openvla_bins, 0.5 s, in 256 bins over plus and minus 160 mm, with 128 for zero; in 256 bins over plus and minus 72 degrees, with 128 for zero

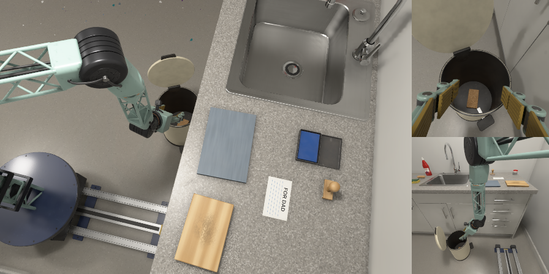R -174 -126 1566, 23 -23 95, 92 36 -14, 94. Camera 1894, 1 -34 -94

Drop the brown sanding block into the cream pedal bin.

110 159 66 131 129 128 136
